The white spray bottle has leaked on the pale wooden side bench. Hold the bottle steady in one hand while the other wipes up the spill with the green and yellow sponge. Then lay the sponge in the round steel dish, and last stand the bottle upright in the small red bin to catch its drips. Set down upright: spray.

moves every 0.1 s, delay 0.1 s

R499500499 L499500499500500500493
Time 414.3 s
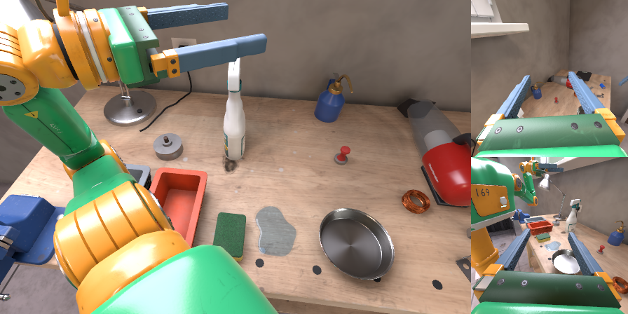C551 R576580262417507556556507582080e586567197 L503534326588506546546502411080e447580306

R495502501500501499500 L498504501
R489506505500503499500 L496511504499499501493
R480511510499505498500 L492521508499497502500
R471516514498507497500 L489531513498495503493
R465520518498509496500 L487538516497494504500e507528475
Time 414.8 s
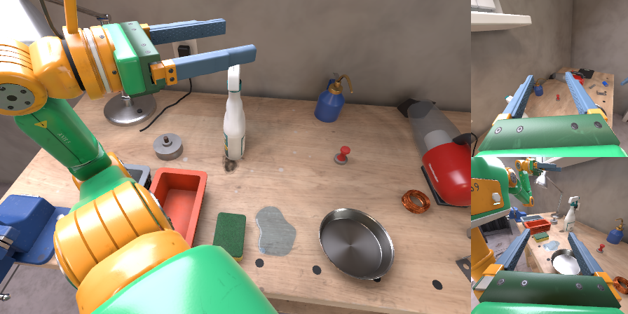C551 R569583266421510560561507579080e585569192 L501540329587508548549501413059e449585304

R462522520497510495500 L486543518497494505493e505527469
R461523521497510495500 L485545519497494506500e508524469
R461523521497511495500 L485545520496494506493
R462523521497511495500 L485544520496494505500
R461523521497510496500 L484545519496493505495
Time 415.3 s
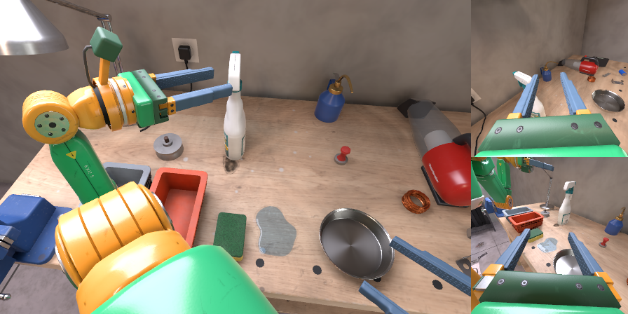C551 R549595277434520573575505566080e583572184 L494564341581517556557501418045e455599289

R461523521497510496500 L484545519496493505500
R460522521496511496500 L484544520496493505500
R460520520496510497500e510484549 L485542519496493505500
R461521519496510497500e503485561 L486539517496494505500
R463525518495510496500e491495564 L489530513497495504500
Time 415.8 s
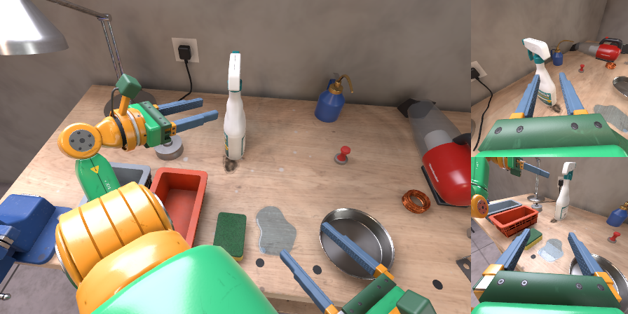C551 R528607290450528582586504551080e585572199 L486587351573527563566500425040e461605279

R462526518495510496500 L492519508
R461525518495510496500 L495511503499498501500
R462524518494510496500 L497505501499498501500
R463523517494509496500 L499502500
R466521516495508497500
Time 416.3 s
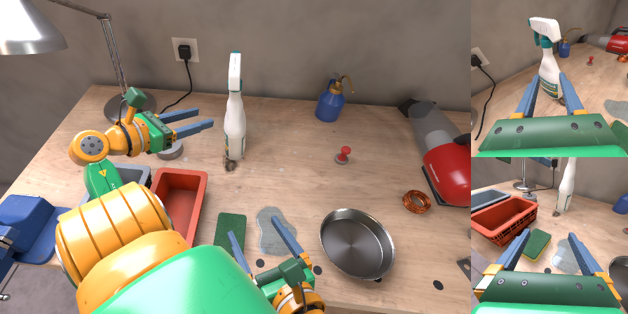C552 R507620301469538587594501533080e572577228 L483596355569531566569500428040e463605277

R473515512496507498500e463520514
R482509507497505499500e474518503
R490506503e484513498
R495504501500501500500e491508498
Re494505499
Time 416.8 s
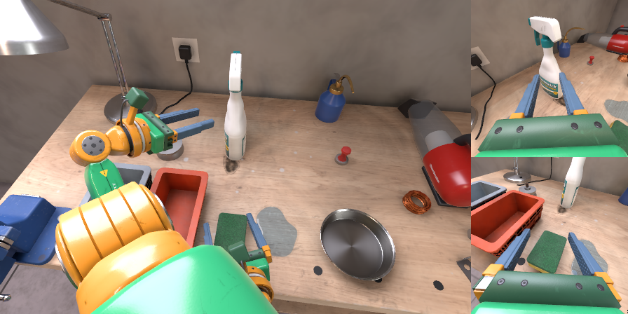C552 R497627306478544587597500524080e556587235 L484596355569531566569500428040e464606277

R499500500
hold
R500500499
hold
hold
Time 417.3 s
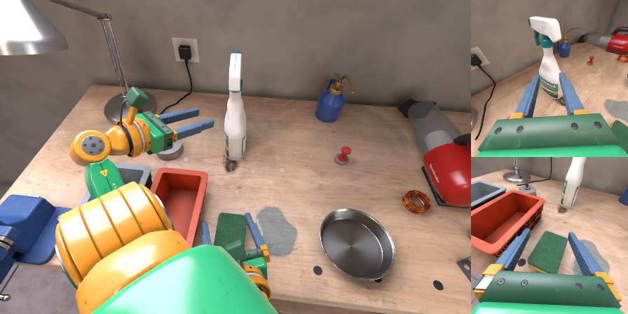C552 R496627306478543587597500524080e555588234 L484596355569531566569500428040e463605277

R500500498
R500500497 L500499497
hold
hold
hold
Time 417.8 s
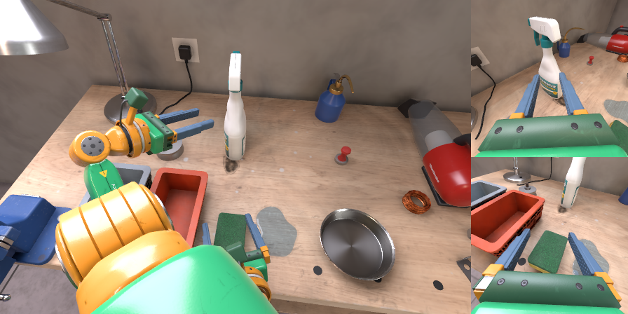C552 R496627306478543587597500524080e555588234 L484596355569531566569500428040e463605277

Re498502499
R500499499e497511491
Re494519482
Re491522479
R501500499500500499500e488521478
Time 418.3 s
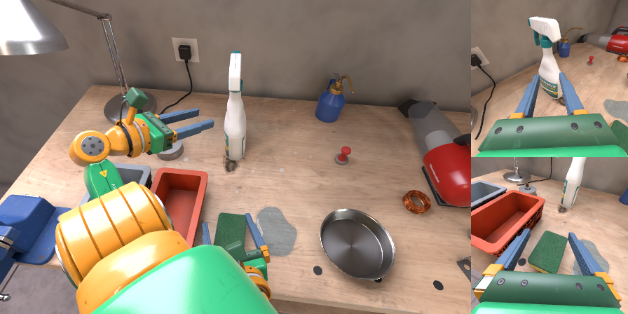C552 R496627306478544587597500524080e554592230 L484596355569531566569500428040e463606277

Re485519478
R502501499500502500500e486514483 L503499502
R504504498500504500500 L508499506
R504512498501507500500 L514499513
R504521499501510500500 L521498520
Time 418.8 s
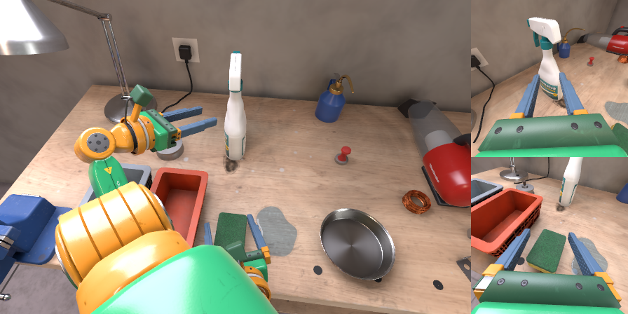C552 R497628306482544588598500521080e548601221 L486596357569531566569500428040e464605278

R503522498500509500500 L525499524
R503518496500507500500e482506492 L527499524e514497520
R502511496500504500500e487504493 L525499521
L521498518
R500501498 L516499513500500499500
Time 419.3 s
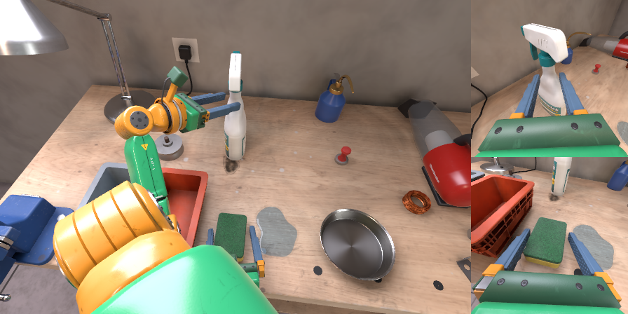C552 R498637305493544590600500508080e539605215 L500596371569531566569500428040e471604288

L512499510
L507499506
hold
hold
L500499498501500500493
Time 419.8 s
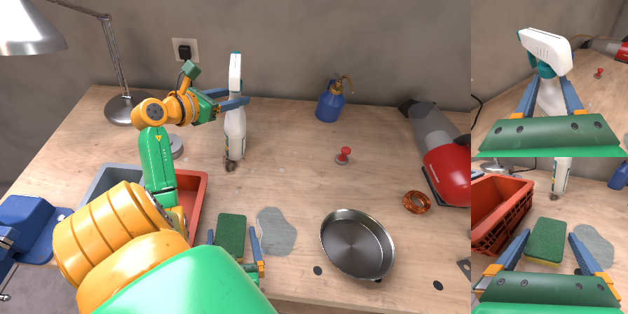C552 R498638305493544589600500508080e539605215 L504596374569531565569499428040e472603291

hold
L500499499500500500493
hold
L500499498500500500493
hold
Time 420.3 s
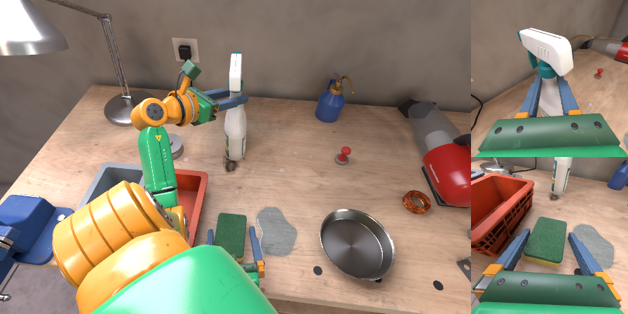C552 R498638305493544589600500508080e539604216 L504596374569531565569500428030e472603291

hold
L500495498500500500504
L500489498
L499477496501500500500
L497467491
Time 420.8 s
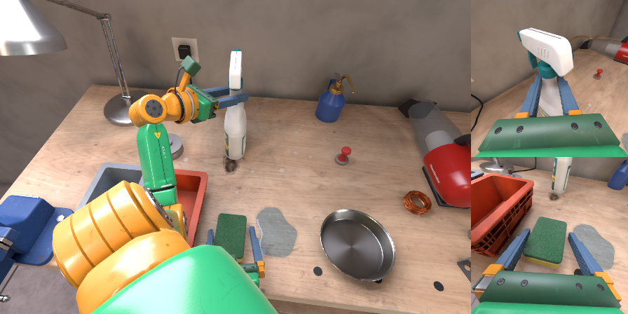C552 R498638304493544589600500508080e539604215 L503593373569532565569499428031e471602291

L494462482e496495510
L490463473
L488470469502500500500
L488477470
L490483475e487499496
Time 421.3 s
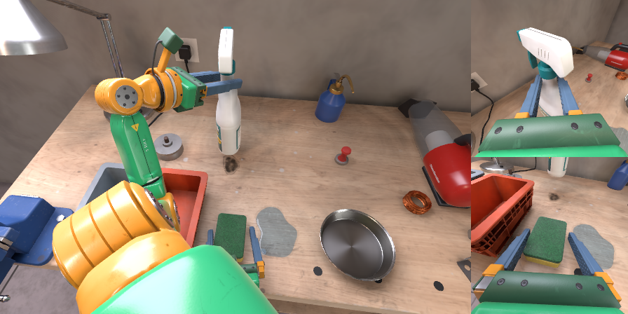C552 R498638304493544589600500508080e539605215 L499577362568532566570500428031e468600295

L493488482e485500495
L496492489
hold
hold
hold
